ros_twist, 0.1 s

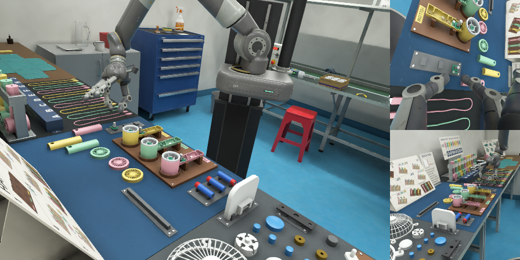R 219 -483 81, 55 20 -81, 79 -44 42, 25, tips 0 -25 176, 30 125 157, 0 23 178, -30 122 159. Base. Camera 1206 -51 502, -90 -10 -42, -16 98 12

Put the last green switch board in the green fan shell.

twist: {linear: {x: 0.049, y: 0.010, z: -0.002}, angular: {x: -0.05, y: 0.56, z: -0.11}}
gripper: {position: 0.026}
thumb: {thumb_x: 0.000, thumb_y: 0.000, thumb_z: 0.000}
index: {index_x: 0.000, index_y: 0.000, index_z: 0.000}
middle: {middle_x: 0.000, middle_y: 0.000, middle_z: 0.000}
ring: {ring_x: 0.000, ring_y: 0.000, ring_z: 0.000}
cmd_vel: {linear: {x: 0.000, y: 0.000}, angular: {z: 0.00}}
